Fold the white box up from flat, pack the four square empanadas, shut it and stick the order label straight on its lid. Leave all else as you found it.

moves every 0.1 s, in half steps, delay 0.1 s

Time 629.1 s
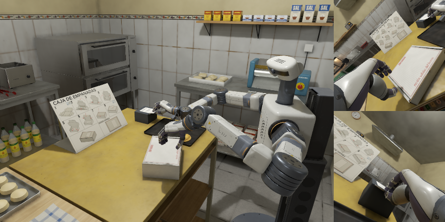C522 R481650618428557541450418528000t515539623i520552626m504553625r487551622l473549609e595630640 L506627472482598511583521449045t515483624i521423625m504423625r488423622l473421609e585605392

R498496501
R495488503
R493480502
R493472502e496482499
R493464502e500478502
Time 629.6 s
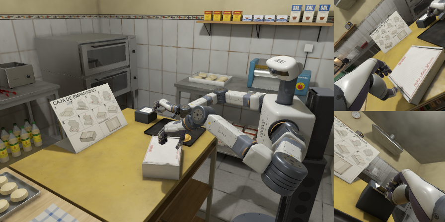C522 R480646619429558540450418528000t515540623i521550625m504551624r488549621l473549609e595628640 L506627473482598511583521449045t515483624i521423625m504423625r488423622l473421609e585605392

R493460504e496482499
R493452502501500502500t501511496r500501500e501482502
R500440500503500505500e500474502
R507430498504500509500
R512422495505500512500
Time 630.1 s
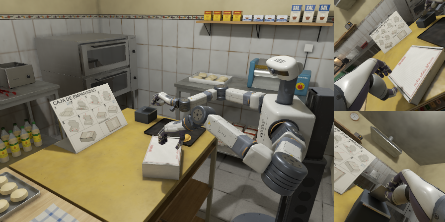C522 R480629619426553541454415526000t515540623i521551625m504552624r488548620l473549609e595622641 L506627472482598511583521449045t515483624i521423625m504423625r488423622l473421609e585605392

R510438494506500510500
R505470497
hold
hold
R508500457500494500500e491494494 L493502494502508500500t500495500i500505500m500504500r500505500l500504500
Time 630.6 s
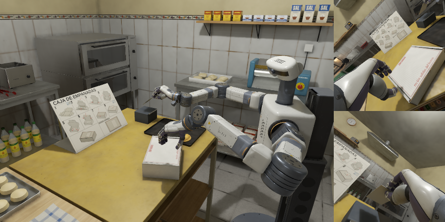C522 R481623618425550543456413525000t515540623i521551625m504552624r488548620l473549609e596620641 L506627473482598511583521449045t515483624i521423625m504423625r488423622l473421609e585605392

R517500412500490500500e477494482 L486504489501518502500
R520498390500488502500e473500477 L483504486503522503500t500495500m500504500r500505500
R520500392500488502500e468500472 L483506486504520501500t500496500i500504500m500504500r500505500l500504500
R519500396500488500500 L482506490504520501500t500496500i500504500m500504500r500505500l500504500
R521500394502488500500t500510497i499491496 L484504490503522503500t500496500i500504500m500504500r500505500l500504500
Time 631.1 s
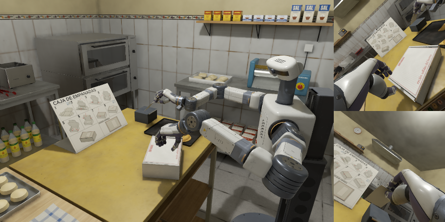C522 R486623589420549533455413519000t515540623i521551625m504552624r488548620l473549609e589620635 L502628470483597517571524434031t515476624i521430625m504430625r488432622l473427609e585607391

R522500392502488500500e462502460 L484504488503522503500t500496500i500504500m500504500r500505500l500504500
R519498394500488500500e461496456 L482506488503520503500t500496500i500504500m500504500r500505500l500505500
R519498394500488500500e462496454 L482506488503520503500t500496500i500504500m500504500r500505500l500505500
R519500396500488500500e463502450 L484504490502522500500t500495500i500504500m500504500r500505500l500505500
R521500394500488502500e462504444 L484504490502522500500i500504500m500504500r500505500l500505500
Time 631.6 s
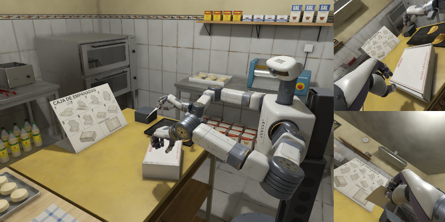C522 R491623563417549526453413514000t515540623i521550625m504552624r488548620l473549609e579620623 L498629467485596522558527423020t516471624i521436625m504435625r488438622l473433610e583608392

R521500394500488502500e463500440 L482506488503520503500t499496500i500504500m500504500r500505500l500506500
R519500394500488500500e465498438 L482506488503520503500t499495500i500505500m500504500r500505500l500506500
R519498394500488500500e467502432 L484506488504522501500i500505500m499504500r500505500l500506500
R519500394500488500500e469502431 L484504488504522501500t500495500i500505500m499504500r500505500l500506500
R519500396500488500500e473502426 L482504488501520502500t500495500i500505500m500505500r500505500l500506500
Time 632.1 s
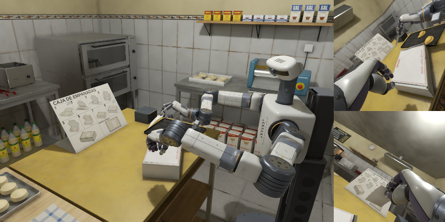C522 R497622531414548515453412509000t515540623i521550625m504552624r488548620l473549609e570620606 L493630464489595528539530413006t515464625i521443625m504442625r488447622l472443610e578609395

R519498394500488502500e475502422 L482504490501520502500t500495500i500505500m500505500l500505500
R521498394500488502500e479498423 L482504490503520503500t500495500i500505500m500505500
R521500394502486500500e484502422 L482506488503522503500t500496500i500504500m500505500
R520502400502488500500e488504429 L482506488502522500500t500496499i500502499m500501500
R518518426500490502500e493510443 L484506490502520500500t501486495i499507497m500503498
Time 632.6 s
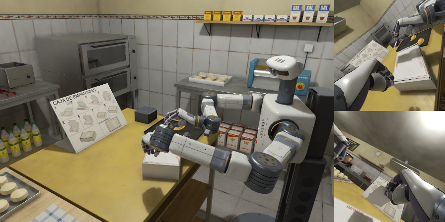C522 R502622506412547507453412503000t515540623i521550625m504552624r488548620l473549609e564620585 L489632461493594532523533408000t515459625i521448626m504448625r488449622l473447610e571609401

R515534452e497516462 L486504490503520503500t503476489i499513494m501505497
R507526481e499514485 L491502494t502484494i499509497m500503499
L496502499500504500500t501495499i499505499m500501500
R500500500 Lt501500500i499503499m500500501
hold
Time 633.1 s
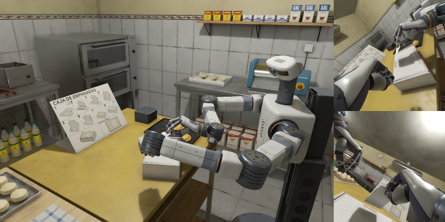C522 R504627499412547505453412503000t515540623i521550625m504552624r488548620l473549609e564623580 L487632460495594534514534407000t514456624i521447626m504448625r488449622l473447610e567610404

Li500503499m500501500
hold
L498498500m500500499
L499498498
hold
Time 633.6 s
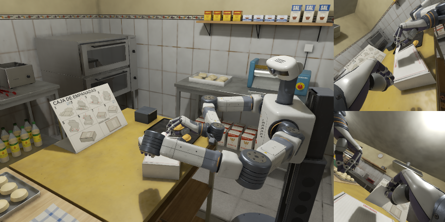C522 R504627499412547505453412503000t515540623i521550625m504552624r488548620l473549609e564623580 L487632459495594534514534407000t514457624i522448626m504448625r488449622l473447610e567610404

Ri499490496m501495498
hold
hold
R503518497500506500500e501528486 L500506525
R506536493500512500500e503552470 L503510548
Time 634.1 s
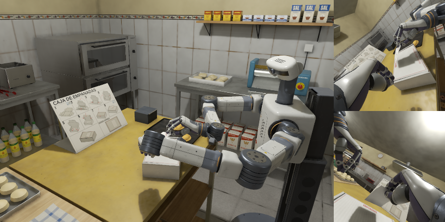C522 R504628499412547506453412503000t515540623i522550625m505552624r488548620l473549609e564625579 L487632461495594534515534407000t514457624i522448626m504448625r488449622l473447610e567610404

R508546494500512500500e506562473 L503514558
R507544496500510500500e509560480 L503512558
R511544496e511560486 L505512559
R513544497e514558495 L505512559500502500500
R513544497e513546499 L505512559
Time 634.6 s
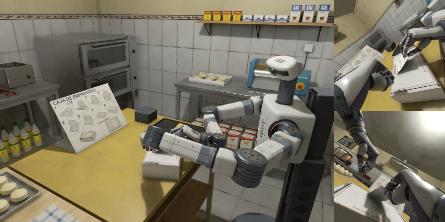C522 R507640498413547512454412507000t515540623i522550625m505552624r488548620l473549609e567641574 L488636476495594534514534407000t514457624i522448626m504448625r488449622l473447610e564610407

R511540498e513542499 L503510556
R506526499 L502506533
hold
hold
hold
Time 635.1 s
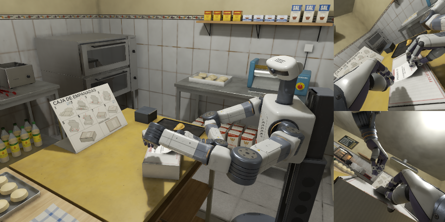C522 R508646498412547512454412507000t515540623i522550625m505552624r488549621l473549609e568647574 L488637484495594534514534407000t514457624i522448626m504448625r488449622l473447610e562610409

R499500498500504500500 L511510533
R499500496500508500500 L519522566
R499500496500510500500 L524526582e491500512
R499500498500510500500 L524524573e489498514
L516514547e494498509
